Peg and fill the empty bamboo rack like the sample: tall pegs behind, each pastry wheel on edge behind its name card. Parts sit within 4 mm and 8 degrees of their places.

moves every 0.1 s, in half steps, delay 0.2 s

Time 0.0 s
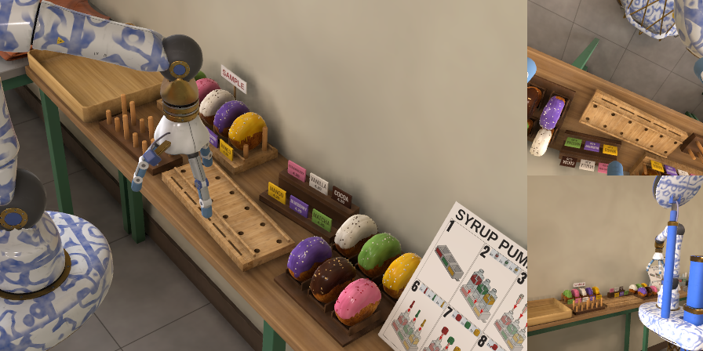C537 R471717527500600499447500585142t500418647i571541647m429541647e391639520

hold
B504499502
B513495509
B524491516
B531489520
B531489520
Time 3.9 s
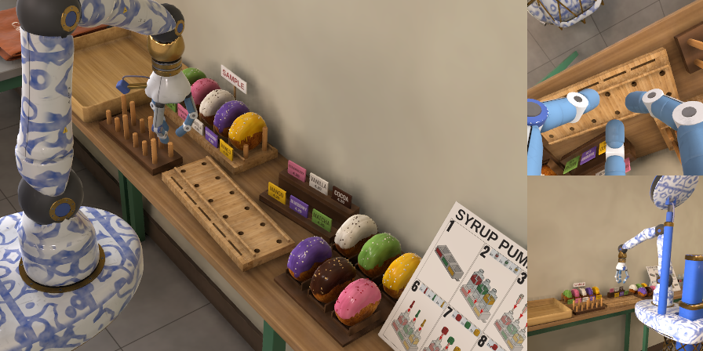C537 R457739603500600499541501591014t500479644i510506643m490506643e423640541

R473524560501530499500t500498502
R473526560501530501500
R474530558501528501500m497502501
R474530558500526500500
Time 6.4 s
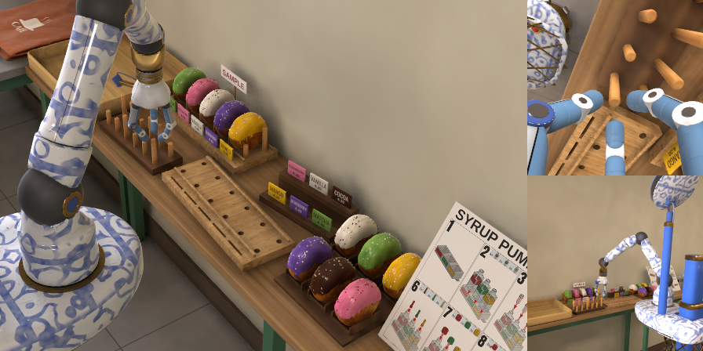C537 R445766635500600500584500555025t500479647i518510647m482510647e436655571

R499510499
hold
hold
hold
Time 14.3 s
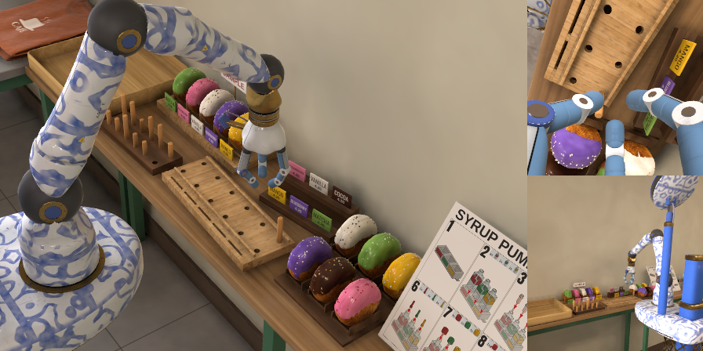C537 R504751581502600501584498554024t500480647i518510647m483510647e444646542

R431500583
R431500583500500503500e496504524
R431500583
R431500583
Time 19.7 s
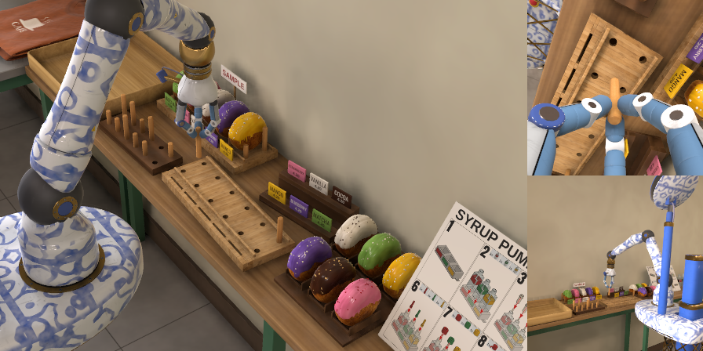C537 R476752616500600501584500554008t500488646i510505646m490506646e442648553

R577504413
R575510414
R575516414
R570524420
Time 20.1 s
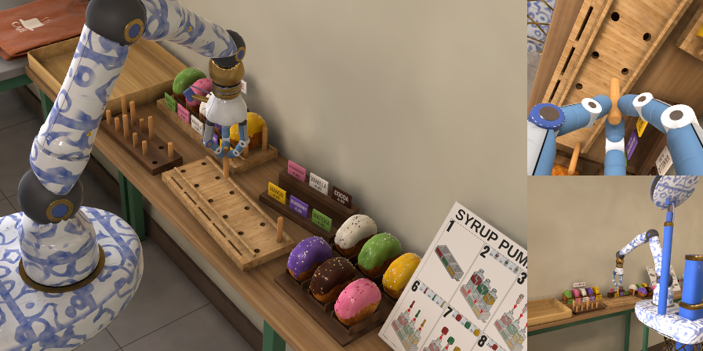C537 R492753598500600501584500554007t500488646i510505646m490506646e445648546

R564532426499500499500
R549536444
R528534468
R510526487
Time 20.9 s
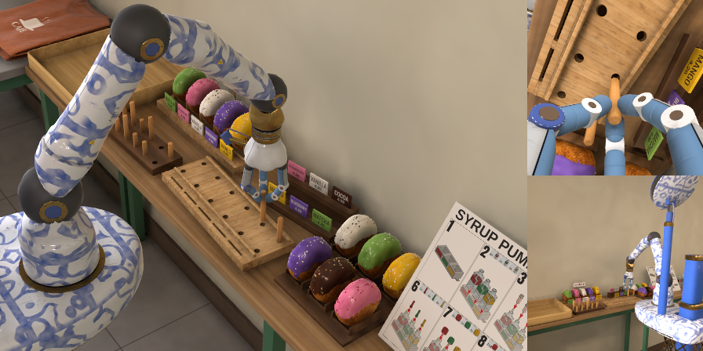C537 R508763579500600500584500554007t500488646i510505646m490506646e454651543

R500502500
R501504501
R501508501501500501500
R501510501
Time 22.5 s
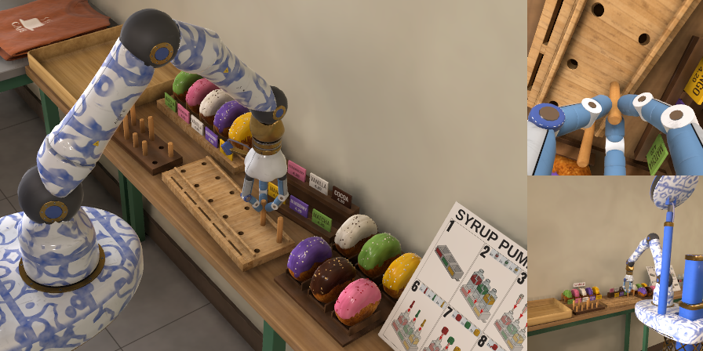C537 R508770579499600501584500554007t500488646i510505646m490506646e458654544

Rt500503498i496498498m504498498
Rt500501500i499500500m501500500
Rt500499500i501500500m499500500
Rt500498500i501501500m498501500
Rt500498500i502501500
Rt500497500i503501500m498501500
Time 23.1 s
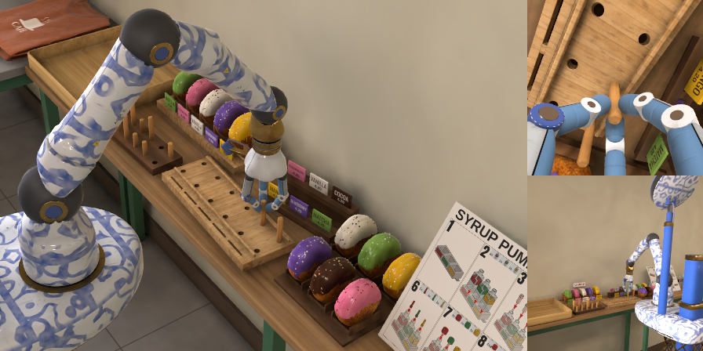C537 R508770579499600501584500554011t500486646i511506647m488506646e458654544

Rt500495500i506503500m495503500
Ri505503500m495503500
Rt500497500
Rt500498500
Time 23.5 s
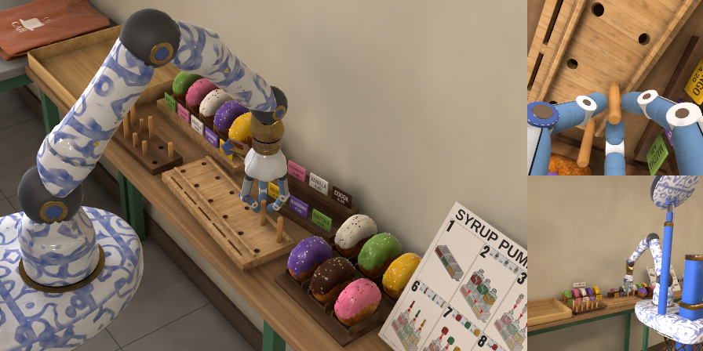C537 R508770579499600501584500554020t500481646i516509647m484509646e458654544

R500492500i501501500
R499476499
R499452501
R494426506
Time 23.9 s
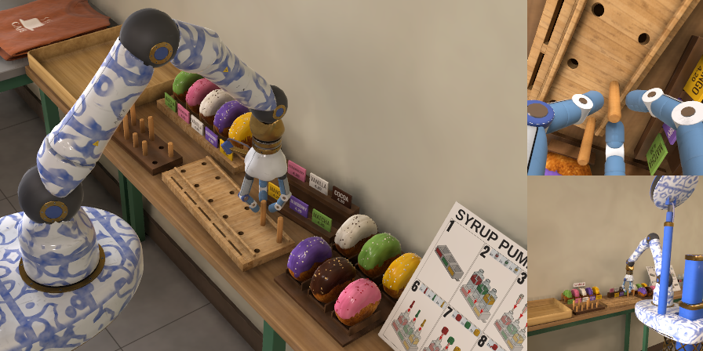C537 R508768579499600501584500554024t500480646i518510647m483510646e457653544

R485416519
R467424537
R451448556
R440478570
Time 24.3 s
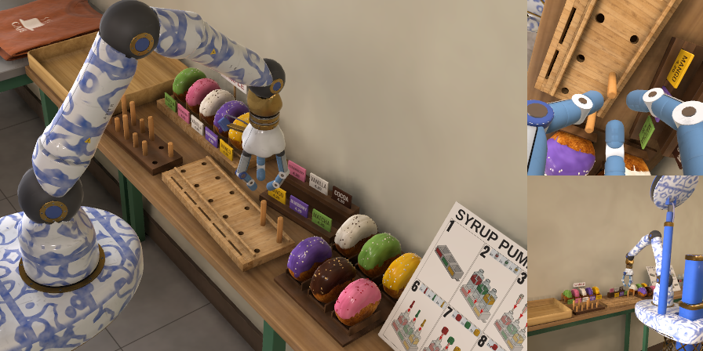C537 R505752583500600501584500554025t500479646i518510647m483510646e448648542

R432496579e486498520
R429500582
R430500580
R430500580
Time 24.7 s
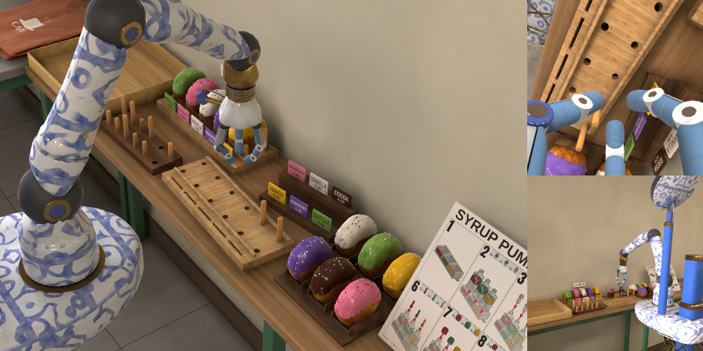C537 R491749599500600500584500554025t500479646i518510647m483510646e444647546

R430500580
R430500580
R430500580
R430500580
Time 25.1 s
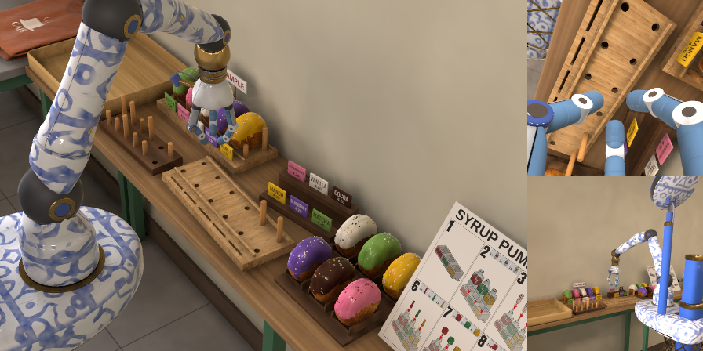C537 R477749616500600500584500554025t500479646i518510647m483510646e442648554

R430500580500500500500
R432500582
R430500580
R430502580
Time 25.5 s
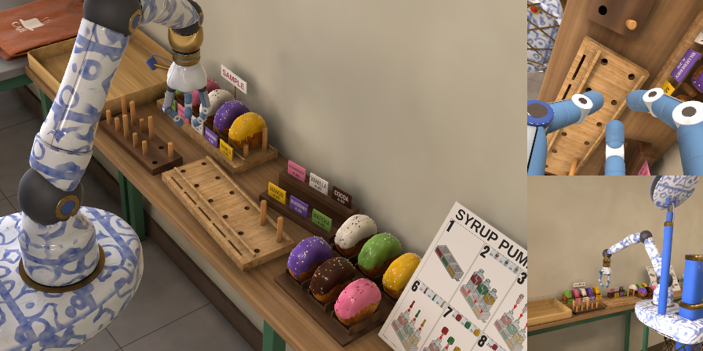C537 R462749633500600499584500554025t500479646i518510647m483510646e440652564

R432510579
R433522577
R440538567
R453552554
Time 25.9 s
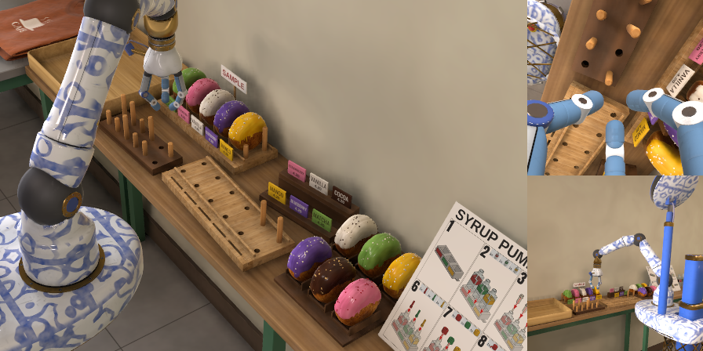C537 R448752650500600499584500554025t500479646i518510647m483510646e437658576

R471554533
R488544516e507524521
R496528504
hold
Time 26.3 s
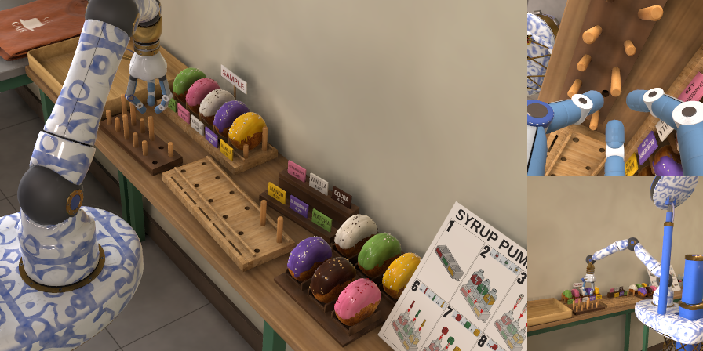C537 R441762658500600499584500554025t500479646i518510647m483510646e436666585

hold
hold
R501500499
hold
hold
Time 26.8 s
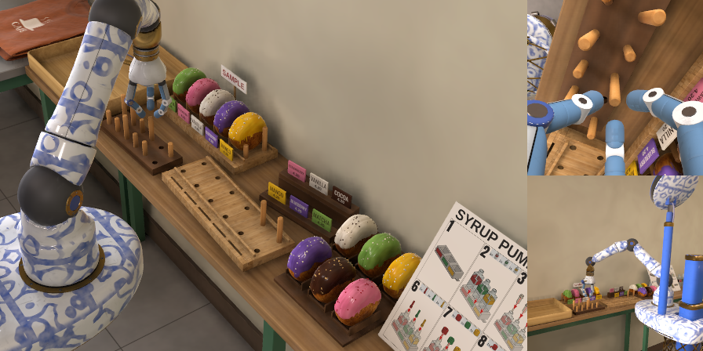C537 R441764658500600500584500554025t500479646i518510647m483510646e437666585

hold
R501512499
R501526499
R500534500
R500530500
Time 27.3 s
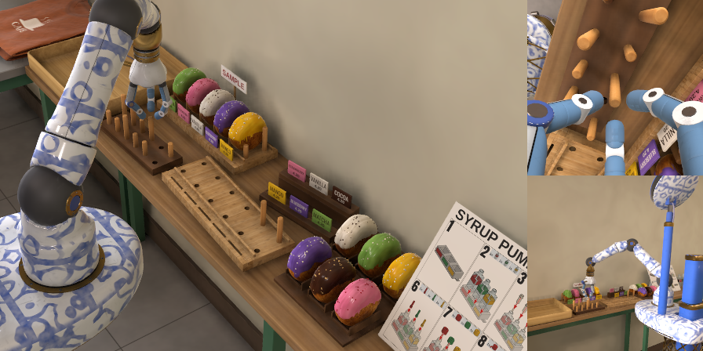C537 R441766658500600500584500554025t500479646i518510647m483510646e437667586

R500518500
hold
hold
hold
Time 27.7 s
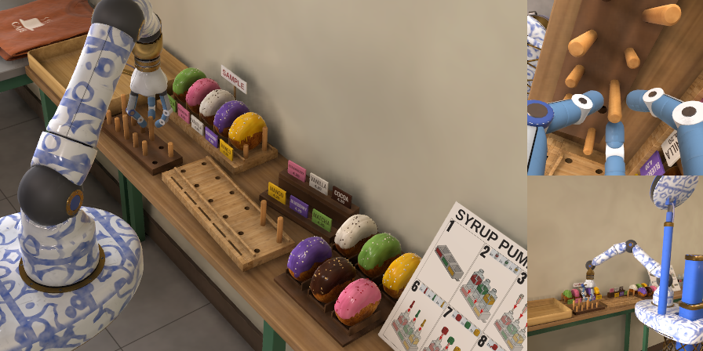C537 R441771658500600500584500554025t500479646i518510647m483510646e438669587

hold
hold
R499498501
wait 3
Rt500505500i495498500m504498500
Rt500509500
Rt500504500i495497500m504498500
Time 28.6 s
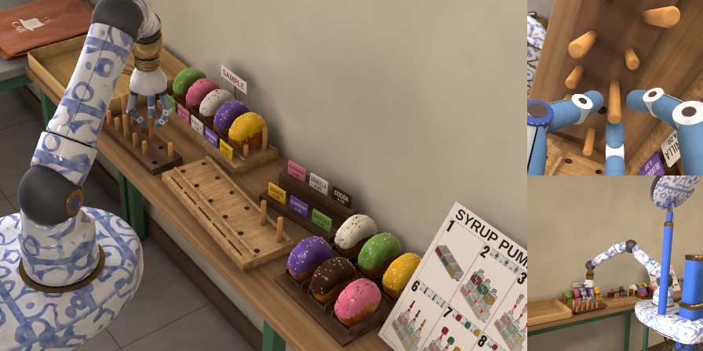C537 R441770659500600500584500554023t500480646i517510647m483510646e438669587

Rt500504500i495497500m504498500
Rt500503500m504498500
Rt500501500i498499499m502499500
Rt500504498i494496496m506497497
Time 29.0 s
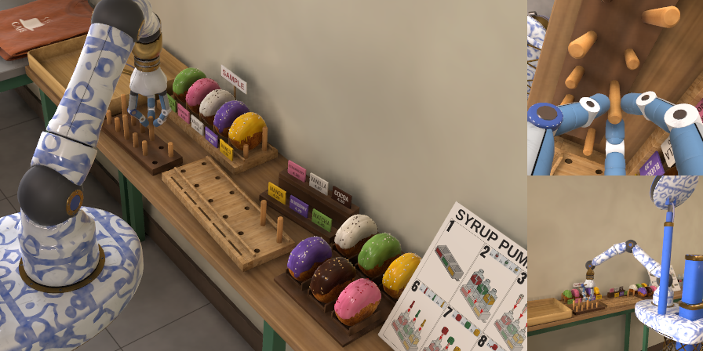C537 R441770659500600500584500554011t500487646i511507647m488507647e438669587

Rt500506497i492495495m508495495
R500492500
R500478500
R503464497
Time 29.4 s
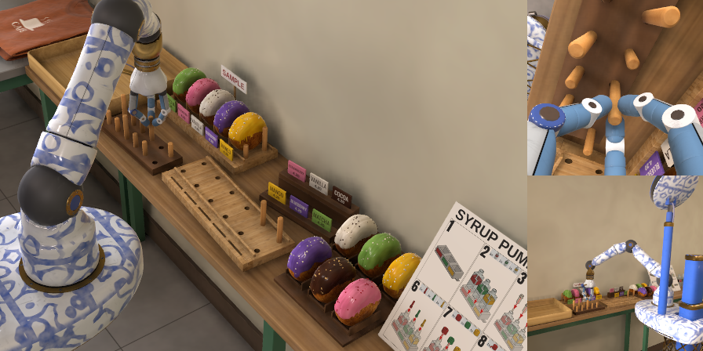C537 R441770659500600500584500554008t500488646i510506646m489506646e438669587

R504454493
R519450477m506496497
R542452454
R561458434
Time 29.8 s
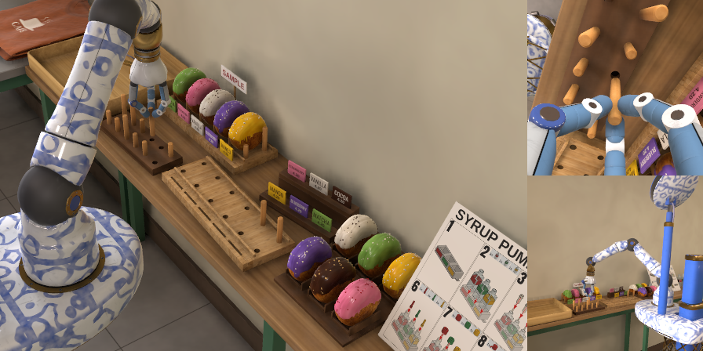C537 R443761657500600500584500554008t500488646i510506646m489506646e437664583

R567468425
R570478423
R571486421
R572490420
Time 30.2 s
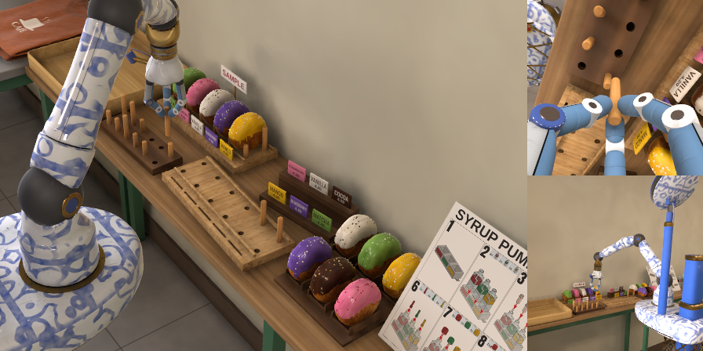C537 R456754642500600501584499554008t500488646i510506646m489506646e440656570

R572494420
R572498420
R574500421
R574504421
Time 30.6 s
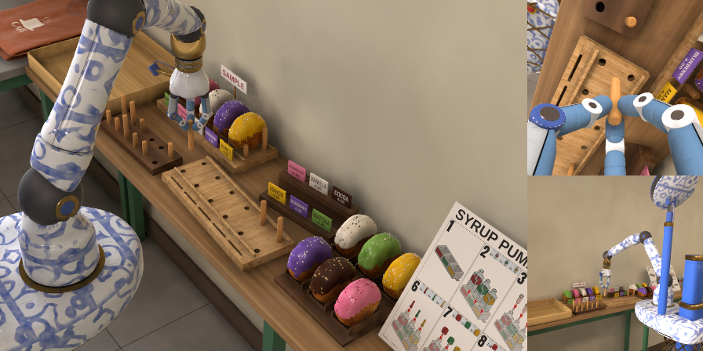C537 R471753625500600501584500554008t500488646i510506646m489506646e442651559

R571508421
R571512421
R571514421e524500467
R567522425t500506497i494497497e528504471
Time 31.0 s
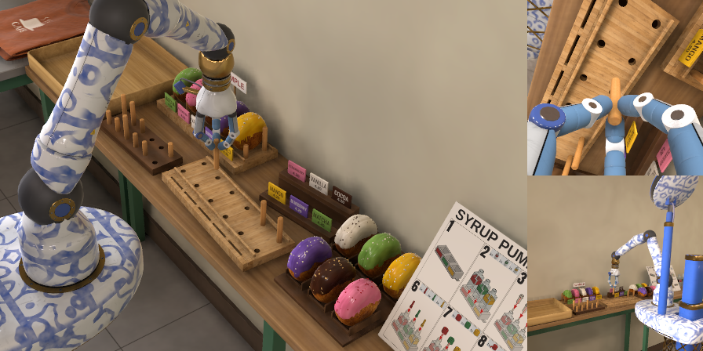C537 R486755608500600500584500554008t500488646i510506646m489506646e445649552

R560528433e529508478
R545532451
R525532471
R510524490
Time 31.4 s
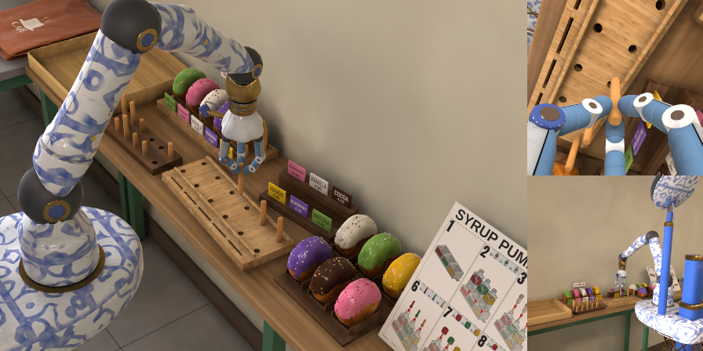C537 R498760594499600500584500554008t500489646i510506646m489506646e451651547

R503510497
hold
hold
hold
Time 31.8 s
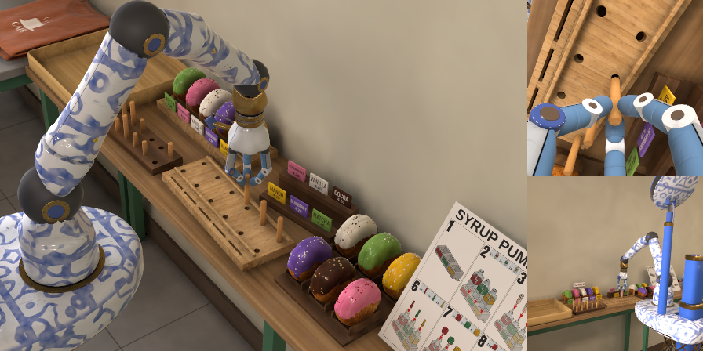C537 R500763592500600500584500554008t500489646i510506646m489506646e453652547

R500502500499500499500
R500506500
R500508500499500499500
R500510500
R500510500
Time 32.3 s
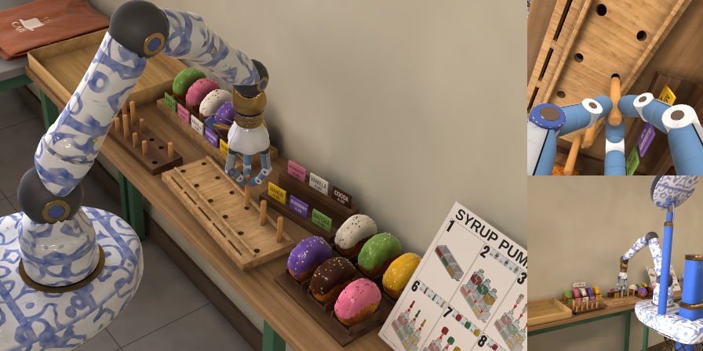C537 R500764592500600499584500554008t500489646i510506646m489506646e453652548

R500510500
R500510500
R499512501
R500512500
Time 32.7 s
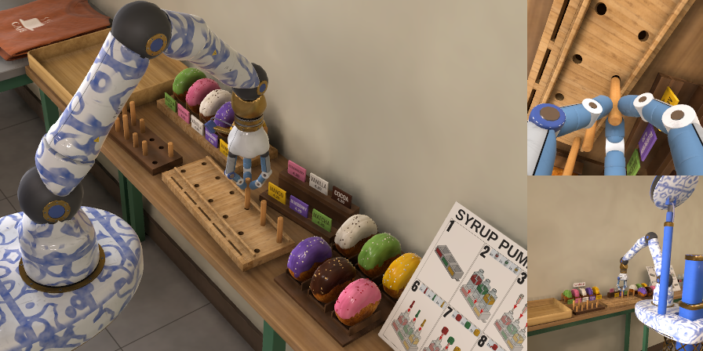C537 R500766592501600499584500554008t500489646i510506646m489506646e454653548

R500510500
R500510500i495497498m507496496
R500510500
R500508500
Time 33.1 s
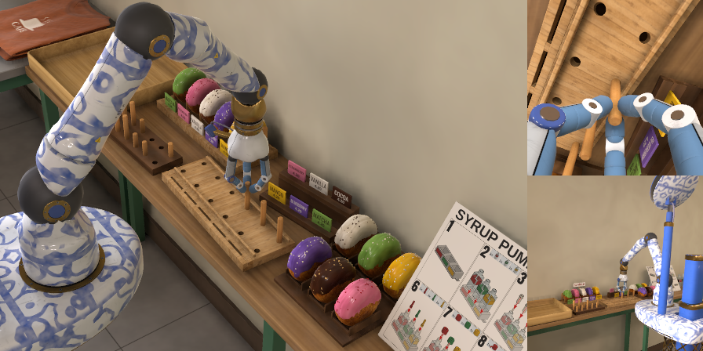C537 R500769593501600499584500554008t500489646i510506646m489506646e455654549

hold
hold
hold
Rt500503499i497498499m503498499
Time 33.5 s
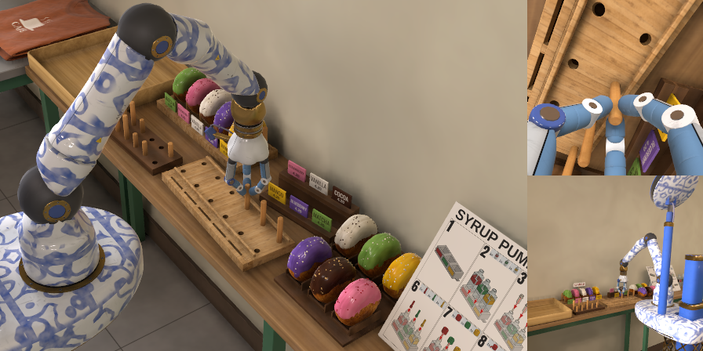C537 R500770593501600499584500554008t500488646i510506646m489507646e456654549

Rt500501500i499500500m501500500
Rt500499500i501500500m499500500
Rt500498500i502501500m499501500
Rt500498499m498501499
Rt500497500i503502500m498501500
Rt500494500i505503500m495503500
Ri505503500
hold
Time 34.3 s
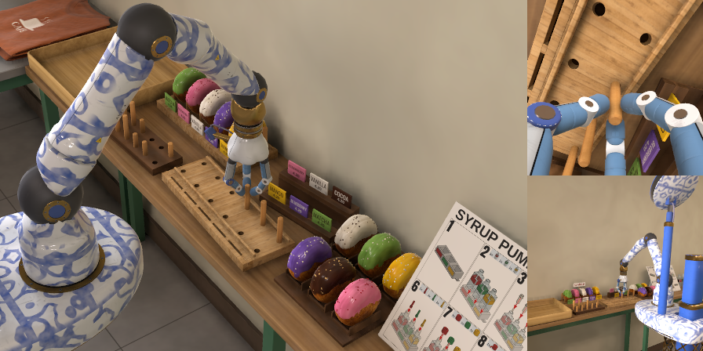C537 R500770593501600499584500554016t500484646i514508647m486508646e456654549

hold
R500490500
R500472500t500499501
R499446501
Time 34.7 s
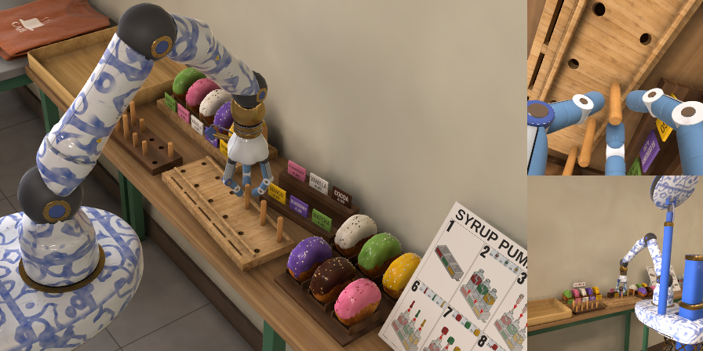C537 R500769593501600499584500554024t500480646i517510647m483510646e456654549

R496418504
R480412517
R457426536
R437454556
